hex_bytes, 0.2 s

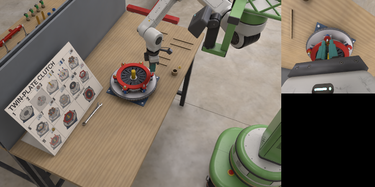R 67 1112 1053, 0 100 -1, 16 -1 -99, 12. Base. Camera 1250, 0 79 62, 100 0 0

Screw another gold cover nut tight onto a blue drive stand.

7F17E88528007E86B3FF8800800800
